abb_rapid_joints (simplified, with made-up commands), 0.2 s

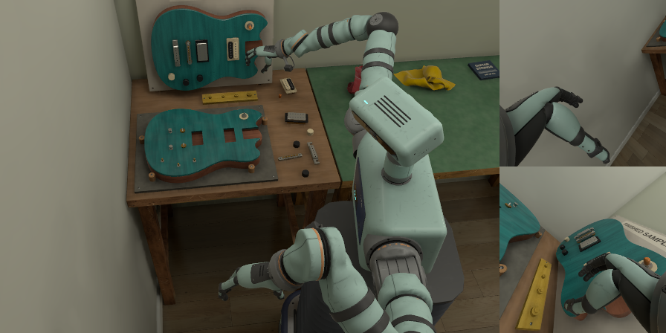R joints 61 125 -93 100 42 3 66, 384 -656 145, 33 -15 -93, 91 -22 35, 46, tips 13 10 105, 18 68 105, 4 69 105. L joints -10 112 65 110 146 -114 76, 347 342 415, 0 0 -100, -100 0 0, 81, tips 13 10 103, 18 -89 104, 3 -90 105. Torso joints 267. Base. Camera 345 726 1223, 2 -65 -76, -100 -6 2
T_ROB_R: MoveAbsJ [60.9,125.3,-93.1,100.0,42.2,3.2,65.9], v10, fine, tool0;
T_ROB_R: g_MoveTo 45.6;
T_ROB_R: Set_thumb [12.7,10.1,104.6];
T_ROB_R: Set_index [18.0,67.8,105.4];
T_ROB_R: Set_middle [3.7,68.7,105.2];
T_ROB_L: MoveAbsJ [-9.9,112.3,64.6,109.9,145.7,-114.2,75.7], v10, fine, tool0;
T_ROB_L: g_MoveTo 80.6;
T_ROB_L: Set_thumb [12.7,10.4,103.3];
T_ROB_L: Set_index [17.8,-89.1,104.3];
T_ROB_L: Set_middle [3.4,-89.6,105.2];
Set_torso [267.1];
Set_base [0.0,0.0,0.0];

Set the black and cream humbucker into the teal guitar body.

T_ROB_R: MoveAbsJ [47.6,127.7,-88.3,94.9,31.1,22.6,61.5], v300, fine, tool0;
T_ROB_R: Set_thumb [12.7,9.8,104.6];
T_ROB_R: Set_index [18.0,67.7,105.5];
T_ROB_L: MoveAbsJ [-10.0,112.3,64.5,109.9,145.6,-114.1,75.6], v10, fine, tool0;
Set_base [-0.1,0.0,0.0];
